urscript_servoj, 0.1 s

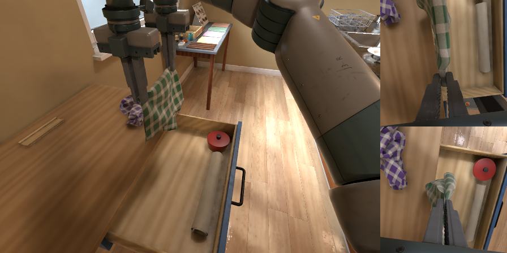R joints 111 12 -97 51 -72 101 71, 746 -106 1129, 0 0 -100, -51 -86 0, 4. L joints 123 15 -102 91 -59 87 41, 566 6 1130, 0 0 -100, -51 -86 0, 11. Torso joints 652. Base. Head -14 41. Camera 138 -21 1385, 72 -19 -66, -25 -97 0
servoj([1.9437, 0.2013, -1.6998, 0.8970, -1.2569, 1.7560, 1.2367]) # right
rq_move(246) # right
servoj([2.1494, 0.2611, -1.7871, 1.5947, -1.0226, 1.5113, 0.7215]) # left
rq_move(233) # left
set_torso([0.652])
set_base([0.000, 0.000, 0.0000])
set_head([-0.2510, 0.7203])

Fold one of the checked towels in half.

servoj([1.9753, 0.1764, -1.6821, 0.8875, -1.2401, 1.7907, 1.2036]) # right
rq_move(244) # right
servoj([2.1956, 0.2782, -1.7727, 1.6196, -0.9815, 1.5344, 0.7915]) # left
rq_move(251) # left
set_base([0.000, 0.000, -0.0003])
set_head([-0.2523, 0.7210])
